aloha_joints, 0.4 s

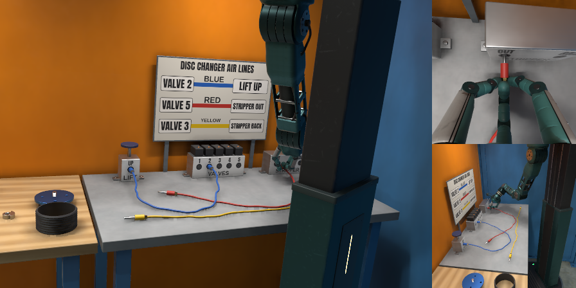R joints 80 22 73 53 -95 61, 293 -439 896, 35 -27 -90, -79 -59 -14, 11, tips 0 -14 153, 14 8 154, 10 -6 134. Torso joints 773. Base. Camera -529 927 1356, 63 -74 -24, -74 -66 8
[1.392, 0.390, 1.267, 0.932, -1.660, 1.059, 0.08, 0.000, -0.014, 0.153, 0.014, 0.008, 0.154, 0.010, -0.006, 0.134, 0.773, 0.000, 0.000, 0.000]

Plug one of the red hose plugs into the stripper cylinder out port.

[1.392, 0.390, 1.268, 0.932, -1.660, 1.060, 0.00, 0.000, -0.005, 0.150, -0.001, -0.001, 0.148, 0.009, -0.006, 0.134, 0.773, 0.000, 0.000, 0.000]
